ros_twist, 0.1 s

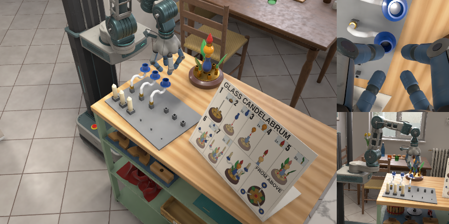R 535 -99 186, 0 4 -100, 56 83 4, 40, tips 0 -30 157, 30 0 158, 0 30 158, -30 0 157. Base. Camera 1267 -898 1042, -47 51 -72, 74 67 0

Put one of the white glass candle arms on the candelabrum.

twist: {linear: {x: 0.004, y: -0.012, z: -0.072}, angular: {x: -0.06, y: 0.04, z: -0.22}}
gripper: {position: 0.040}
thumb: {thumb_x: 0.000, thumb_y: 0.000, thumb_z: 0.000}
index: {index_x: 0.000, index_y: 0.000, index_z: 0.000}
middle: {middle_x: 0.000, middle_y: 0.000, middle_z: 0.000}
ring: {ring_x: 0.000, ring_y: 0.000, ring_z: 0.000}
cmd_vel: {linear: {x: 0.000, y: 0.000}, angular: {z: 0.00}}
